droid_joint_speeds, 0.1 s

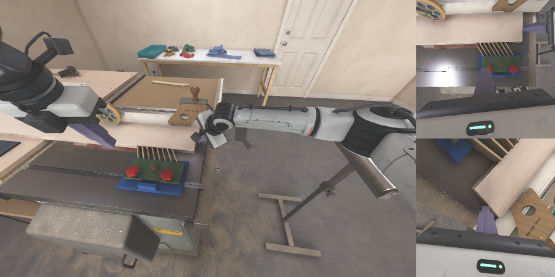R joints 86 18 -98 87 62 -55 -44, 595 32 939, 47 31 -83, 69 46 56, 0. L joints 98 64 -69 127 93 -102 63, 408 259 1114, 31 0 -95, 0 -100 0, 0. Torso joints 400. Base. Head 0 44. Camera 152 -1 1373, 72 0 -69, 0 -100 0

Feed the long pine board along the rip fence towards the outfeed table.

[-0.07, -0.53, 0.08, -0.61, 0.17, 0.08, -0.39, 1.00, 0.01, -0.01, 0.00, 0.01, 0.00, -0.01, 0.01, 1.00, 0.000, 0.000, 0.000, 0.00, 0.00, 0.00]
